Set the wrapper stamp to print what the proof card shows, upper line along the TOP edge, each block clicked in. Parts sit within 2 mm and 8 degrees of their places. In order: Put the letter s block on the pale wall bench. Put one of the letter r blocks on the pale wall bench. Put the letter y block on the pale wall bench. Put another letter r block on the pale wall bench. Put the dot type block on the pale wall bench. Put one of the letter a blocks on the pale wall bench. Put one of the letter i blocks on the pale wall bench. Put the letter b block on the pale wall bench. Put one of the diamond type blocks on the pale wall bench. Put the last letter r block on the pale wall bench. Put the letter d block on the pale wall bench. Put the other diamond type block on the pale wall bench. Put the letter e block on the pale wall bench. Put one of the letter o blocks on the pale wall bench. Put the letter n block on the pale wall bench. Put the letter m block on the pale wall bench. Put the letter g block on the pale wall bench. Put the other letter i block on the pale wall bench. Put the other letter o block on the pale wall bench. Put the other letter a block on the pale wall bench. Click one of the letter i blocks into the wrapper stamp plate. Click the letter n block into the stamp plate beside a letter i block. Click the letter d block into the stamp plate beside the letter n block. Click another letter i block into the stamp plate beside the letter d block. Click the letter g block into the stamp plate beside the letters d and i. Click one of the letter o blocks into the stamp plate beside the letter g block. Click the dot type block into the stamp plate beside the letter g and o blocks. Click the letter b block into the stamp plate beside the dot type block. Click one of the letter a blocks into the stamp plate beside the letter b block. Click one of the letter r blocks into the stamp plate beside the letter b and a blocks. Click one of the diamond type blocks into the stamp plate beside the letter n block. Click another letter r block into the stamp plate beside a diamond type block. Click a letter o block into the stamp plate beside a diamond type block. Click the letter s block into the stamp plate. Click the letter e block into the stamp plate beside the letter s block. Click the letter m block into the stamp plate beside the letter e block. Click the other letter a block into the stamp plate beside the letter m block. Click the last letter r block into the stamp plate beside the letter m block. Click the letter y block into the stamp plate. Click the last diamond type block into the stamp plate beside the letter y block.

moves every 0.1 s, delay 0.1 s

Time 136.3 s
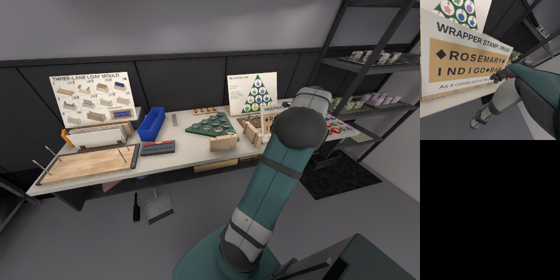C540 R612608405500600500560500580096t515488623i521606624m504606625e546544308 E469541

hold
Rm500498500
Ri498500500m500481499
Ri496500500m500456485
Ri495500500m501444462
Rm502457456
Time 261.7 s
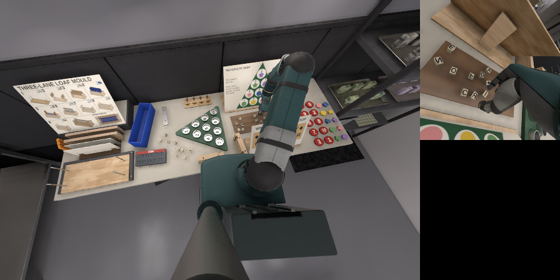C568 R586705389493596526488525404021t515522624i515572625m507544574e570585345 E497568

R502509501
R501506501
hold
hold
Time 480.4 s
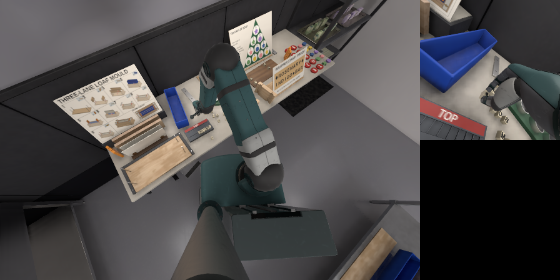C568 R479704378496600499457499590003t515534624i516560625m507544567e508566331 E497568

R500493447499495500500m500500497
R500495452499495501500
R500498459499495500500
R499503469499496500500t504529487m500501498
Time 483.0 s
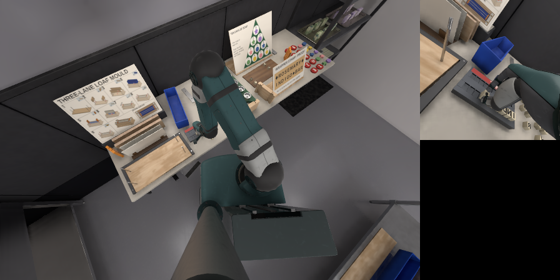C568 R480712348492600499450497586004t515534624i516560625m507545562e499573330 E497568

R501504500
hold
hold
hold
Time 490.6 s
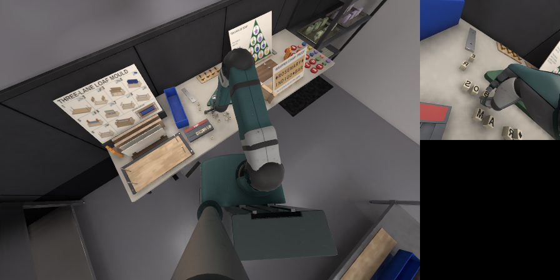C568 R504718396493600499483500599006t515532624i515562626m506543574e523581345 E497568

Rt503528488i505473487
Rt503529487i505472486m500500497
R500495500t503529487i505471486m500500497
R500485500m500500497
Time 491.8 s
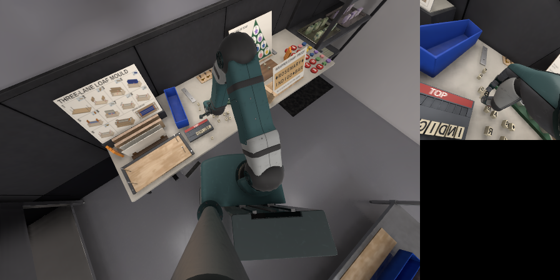C568 R491700372494600499466499594003t515534623i516560625m506544564e515562331 E497568

R472496455499488500500m500501499
R472498456500488500500
R475501461500489500500
R480506468499491500500
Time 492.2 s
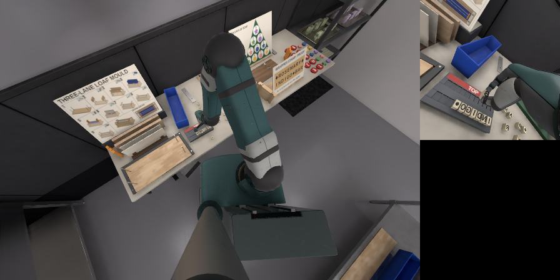C568 R480699354495600498450499587003t515534623i516560625m506544563e506559324 E497568

R485510477499494500500
R490513486499496500500
R494513492500498500500
R497511496
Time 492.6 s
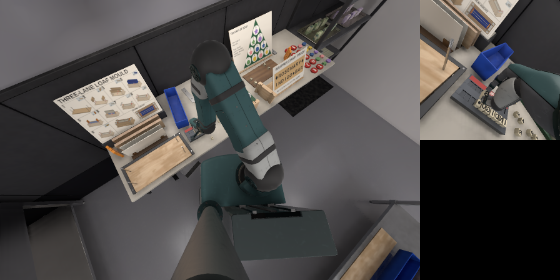C568 R476704347496600497444500583003t515534623i516560625m506545563e500564324 E497568

R499509498
R500507499500500500500
R500505500
Rt505529487
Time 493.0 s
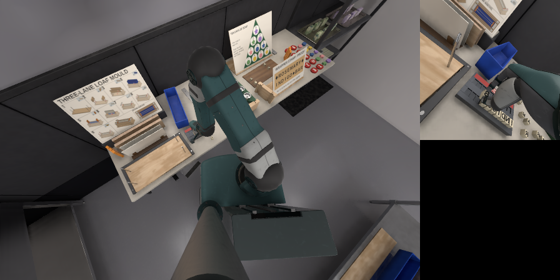C568 R476707346496600497444500583003t515534623i516560625m506545563e498567325 E497568

hold
hold
hold
hold
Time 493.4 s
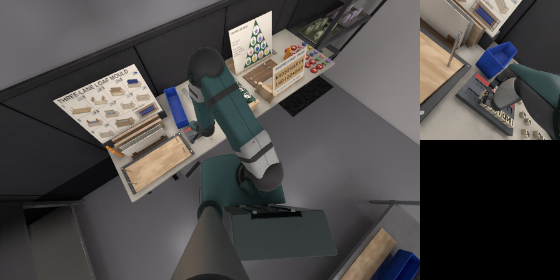C568 R476708346496600497444500583003t516534623i516560625m506545563e498567325 E497568

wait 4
R501503499500502502500
R502506498500504504500
R502508499500503503500
R501509500
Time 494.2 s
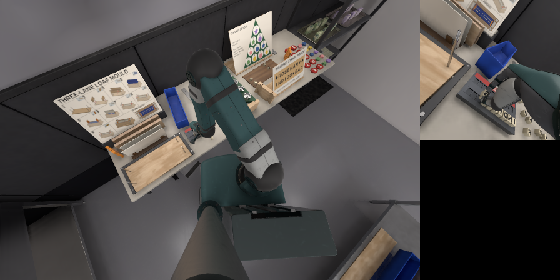C568 R476709346492600497447498585003t516534623i516560625m506545563e497570327 E497568

R501508500
R500506500
R500505500
R500504500
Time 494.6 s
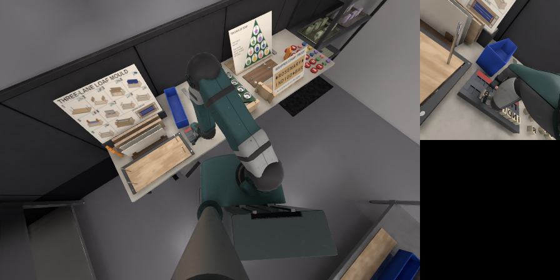C568 R476712346492600497447498585003t516534623i516560625m506545563e497573328 E497568

hold
hold
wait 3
R501501500
R500502500
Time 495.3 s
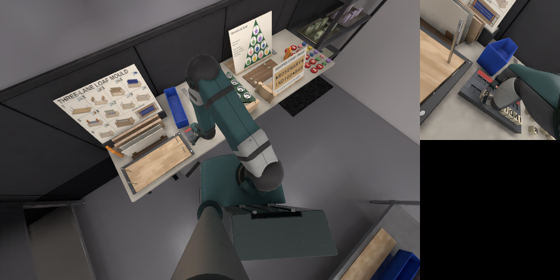C568 R476713346492600497447498585003t516534623i516560625m506545563e496574329 E497568

R500504500
R500506500
R500508500
R500510499
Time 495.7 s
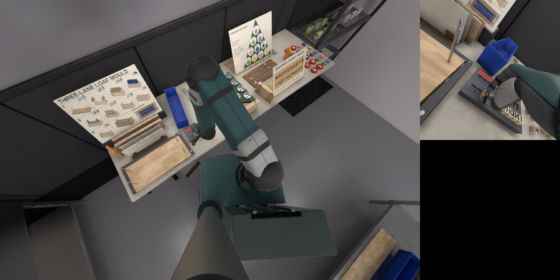C568 R476714346492600498447498585003t516534623i516560625m506545563e496575329 E497568

R500510500
Rt503528487
R500510500
R500509500
R500506500
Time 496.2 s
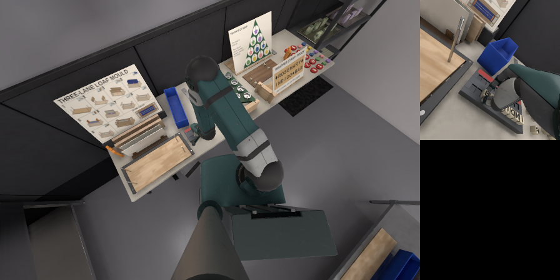C568 R476714347491600498447497585003t515534623i516560625m506545563e495575330 E497568

R501503500
R501501500
R500499500
hold
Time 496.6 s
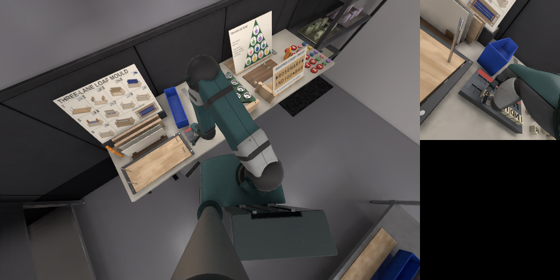C568 R476714346492600497447498585003t515534623i516560625m506545563e496574329 E497568

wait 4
Rt501515495i502485495
Rt499500500i500499500
Rt500498500i500502500
Rt500496500i500504500
Rt500494500i500506500m500500502
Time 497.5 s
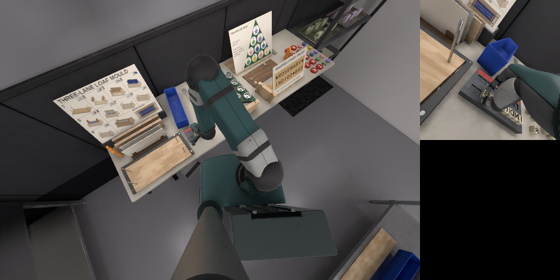C568 R476714346492600497447498585007t515532624i516562625m506545563e496574329 E497568

Rt500493500i499506500m500497504
Rt500496501i499503500m500498507
Rm500499507
R501495500m500501506
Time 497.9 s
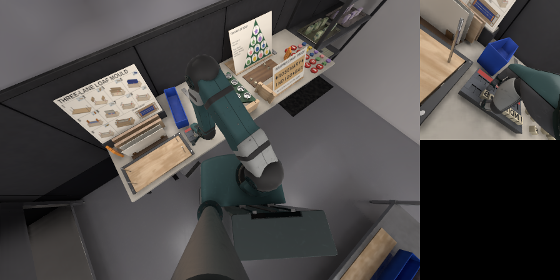C568 R476714346492600497447498585015t515525624i515568625m507542568e496574329 E497568

R501485500
R506478499500501500500
R516475497500504500500m500501502
R528481496499507500500
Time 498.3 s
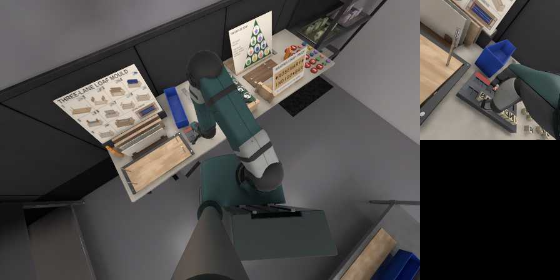C568 R480705346492600498449498586015t515525624i515568625m507543573e501566326 E497568

R540493495499510500500
R543502494499511500500
R539505495499510500500
R532506497500509500500
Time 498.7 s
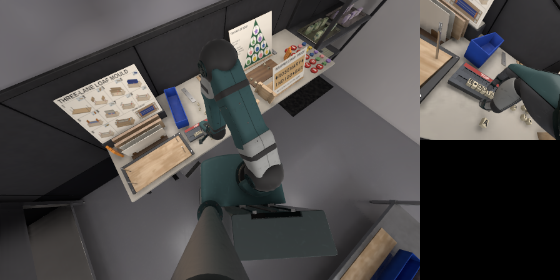C568 R494704343491600497461499592015t515525624i515568625m507544574e509565331 E497568

R525507497500507500500
R518508498500505499500
R512509499
R507509500500502499500
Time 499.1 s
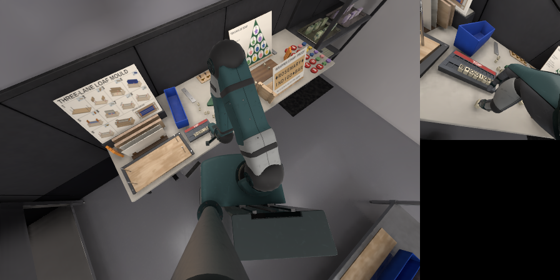C568 R504708342491600498470499595015t515525624i515568625m507544574e513570336 E497568

R503508500
R501506500
R500503500500500500500
hold
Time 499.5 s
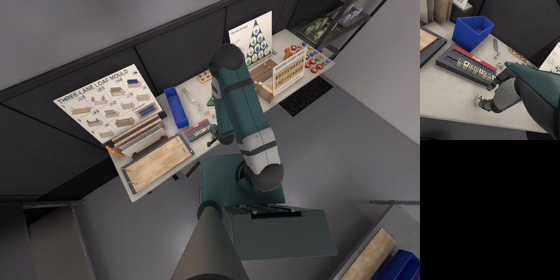C568 R505710342491600498471500596015t515525624i515568625m507544574e513573338 E497568

hold
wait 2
R500506501
R500513501
R500514501
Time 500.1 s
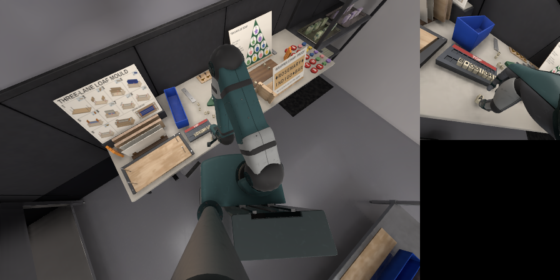C568 R505713343491600498471500596015t515525624i515568625m507544574e512576339 E497568

R500512500
R500509499
R500507500
R500504500
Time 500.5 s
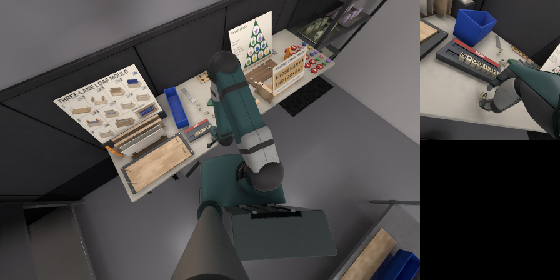C568 R505717343491600498471500596015t515525624i515568625m507544574e511581341 E497568

hold
hold
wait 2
Rt500505500i500496500
hold
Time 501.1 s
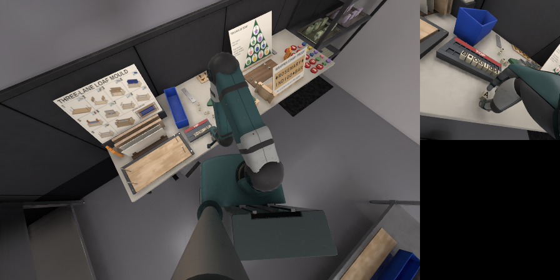C568 R505718342491600498471500596013t515527625i515566625m507544574e511581341 E497568

Rt500505500i500496500
Rt500505500i500496500
Rt500505500i500496500
Rt500505500i500496500
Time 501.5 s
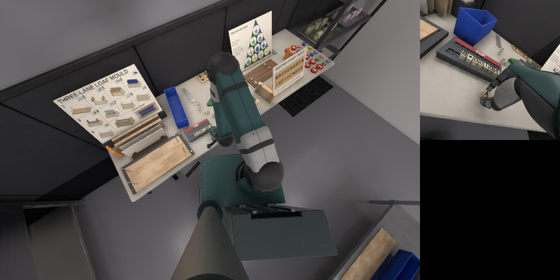C568 R505718342491600498471500596006t515532625i515563626m507544574e511581341 E497568

Rt501505499i501495499
Rt502517494i503484494m500500498
Rt503528488i505473488m500500497
Rt503530486i505471486
R500495500t503531486i505470486m500500497
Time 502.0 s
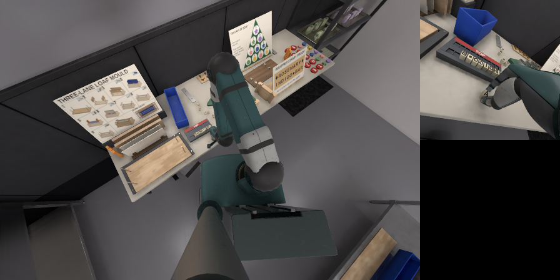C568 R505718342491600498471500596003t516535624i516561625m507544572e511581341 E497568

R500486500m500500497
R495477500500499500500i505469485m500500497
R488471500500496500500t504530486m500500497
R475473502500493500500
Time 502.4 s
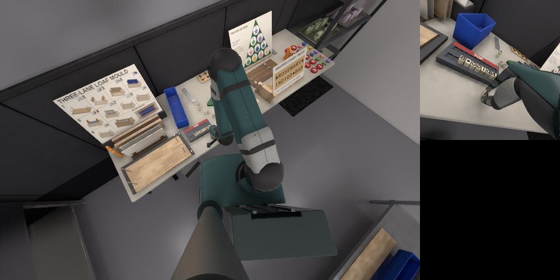C568 R503710343491600498470499595003t515535624i516561625m507544568e511571336 E497568

R461481503499490500500m500500497
R454488503499489500500
R454491503500490501500m500500497
R459494502500491501500
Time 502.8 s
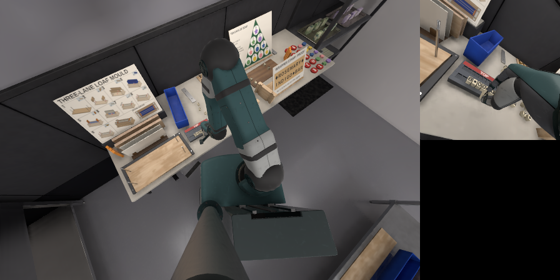C568 R487703344491600496456500590003t515535624i515561625m507544565e504562325 E497568

R466498501500493501500
R475503500500495501500m500501498
R484508500
R491510500500499500500
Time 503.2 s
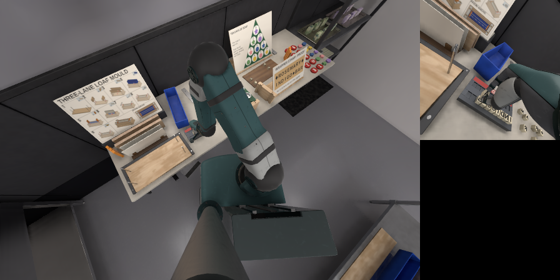C568 R474703344491599495448500585003t515535624i515561625m507545563e499563323 E497568

R496510499500499500500
R499508499
R500506500
R500504500
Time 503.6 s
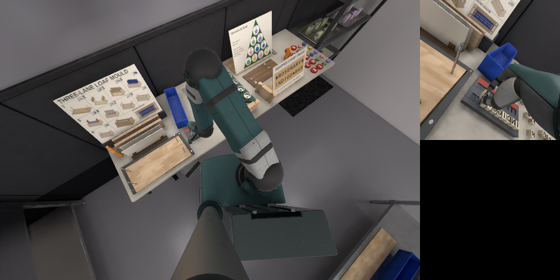C568 R472707344491599495447500585003t515535624i515561625m507545562e496567324 E497568

hold
R500500500
hold
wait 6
R501501499500501501500
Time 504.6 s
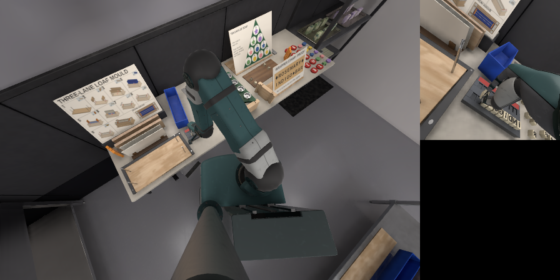C568 R472707344491599495447500585003t515535624i515561625m507545562e496567324 E497568

R502501498500501502500
R502503498501501502500
R501505499
R501507500
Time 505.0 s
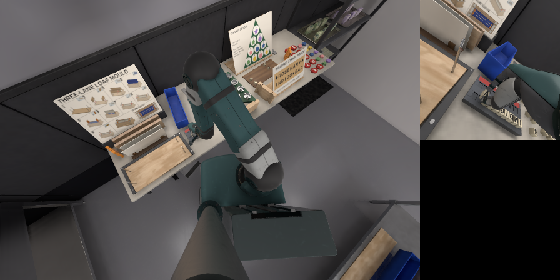C568 R473709344489599496448498586003t515535624i515561625m507545562e496570325 E497568

R500508500
R500508500
R500506500
R501505500
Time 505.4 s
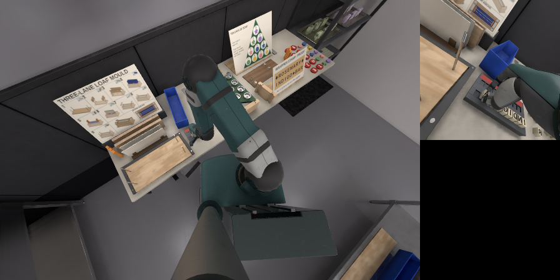C568 R473712344489599496448498586003t515535624i515561625m507545562e494573326 E497568

R501504500
hold
R500500500
hold
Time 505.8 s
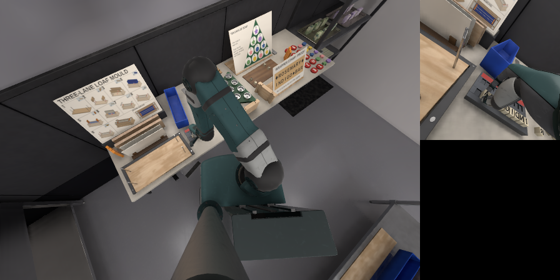C568 R473713344489599496448498586003t515535624i515561625m507545562e494574327 E497568

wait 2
R500501500
R500502500
R500504500t505530486
R500506500
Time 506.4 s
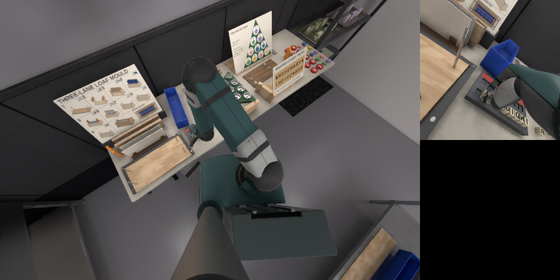C568 R473714344488599496448498586003t515535624i515561625m507545562e494575327 E497568

R500508500
R500509500
R500509500
R500510500
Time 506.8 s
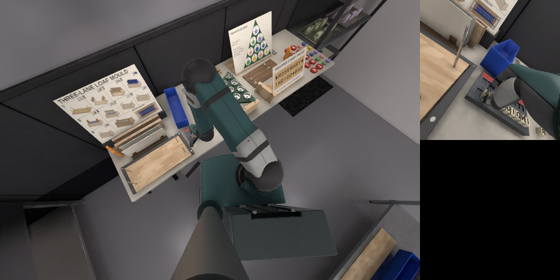C568 R472714344488599496448497585003t516535624i515561625m507545562e493576328 E497568

hold
R500509500
R500506500
R500502500
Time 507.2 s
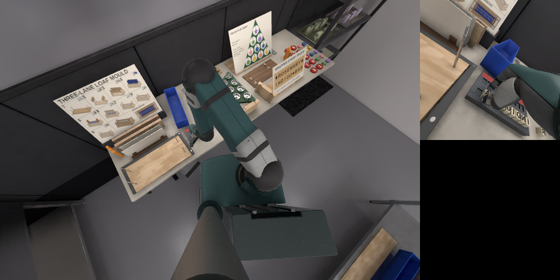C568 R472714344488599496448497585003t516535624i515561625m507545562e493575328 E497568

R500500500
R500499500
hold
hold
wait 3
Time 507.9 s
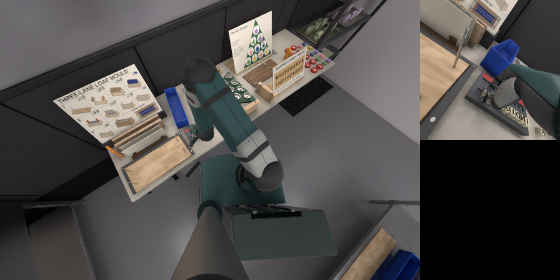C568 R473714344489599496448498585004t515534624i516561625m507545562e494575327 E497568

Rt502516494i503484494
Rt500501500i500499500
Rt500498500i500502500
Rt500496500i500504500
Rt500492500i500507500m500500502
Rt500491500i500507500m500497504
Rt500495500i500503500m500499508
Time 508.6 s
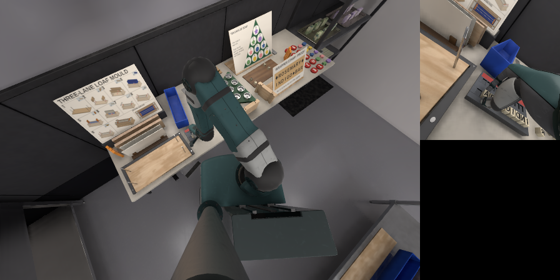C568 R473714344489599496448498585013t515528624i515567625m507545563e494575327 E497568

Rm499498508
R501494500m499500506
R501483500m500500504
R501474506500502500500
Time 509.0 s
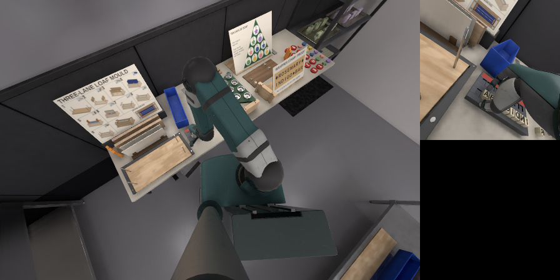C568 R473712344489599496448498586016t515525624i516569625m506543572e495571326 E497568

R503469517499504500500m500501502
R505474531499506500500
R507486545500508500500
R509496553500509500500
